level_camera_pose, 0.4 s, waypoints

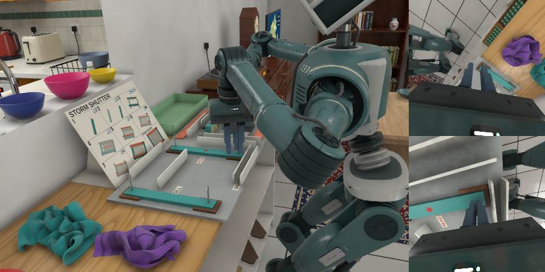R 98 560 1206, -1 100 0, 94 1 -33, 5. L 53 362 775, 0 100 0, -100 0 -8, 18. Base. Camera 616, -2 39 92, 100 5 0
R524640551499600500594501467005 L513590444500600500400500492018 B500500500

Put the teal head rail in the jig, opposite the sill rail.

R524640551500600500594500466019 L513590444499600500400499491018
